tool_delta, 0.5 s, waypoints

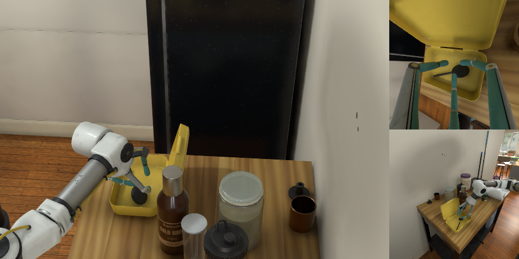R -143 1222 1230, 33 85 40, -40 51 -76, 36, tips 0 -24 199, 21 12 199, -22 13 199. Base. Camera 1288, 0 64 76, 100 0 0

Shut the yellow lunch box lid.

R506466454500500500499t500500500i500499500m501499500
